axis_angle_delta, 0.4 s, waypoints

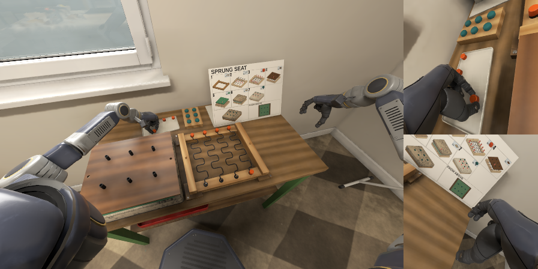R 654 -353 171, 0 0 -100, 90 43 0, 72, tips 15 3 125, 23 90 126, 6 91 126, -10 40 66, -21 39 60. L 578 368 19, 0 1 -100, -92 39 0, 5, tips 15 -31 124, 16 -58 125, 6 -44 73, -9 -40 64, -21 -39 58. Base. Head 11 50. Camera 110 15 610, 63 13 -77, 19 -98 0

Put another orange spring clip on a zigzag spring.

right position: 0.0 -0.1 0.0; rotation: -0.52 -0.22 -0.82 0.2; gripper: 7.3; thumb: 0.0 0.0 0.0; index: 0.0 0.0 0.0; middle: 0.0 0.0 0.0; ring: 0.0 0.0 -0.1; little: 0.0 0.0 0.0
left position: 0.1 -0.5 2.3; rotation: -0.99 -0.07 -0.07 0.4; gripper: 0.0; thumb: 0.2 -1.3 -0.3; index: 0.2 1.0 -0.3; middle: 0.0 0.0 -0.4; ring: -0.1 0.0 -0.4; little: 0.0 -0.1 -0.4
base: 0.0 0.0 0.0
